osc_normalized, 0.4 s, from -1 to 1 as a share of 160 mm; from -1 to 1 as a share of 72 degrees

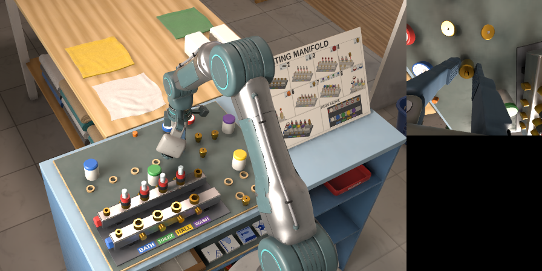R 600 -47 45, -1 0 -100, -86 51 0, 29. Base. Camera -330 502 1172, 59 -40 -70, -52 -85 5

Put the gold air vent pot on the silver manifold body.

[0.003, 0.001, 0.032, 0.000, 0.002, 0.000, 0.54, 0.000, 0.000, 0.000]
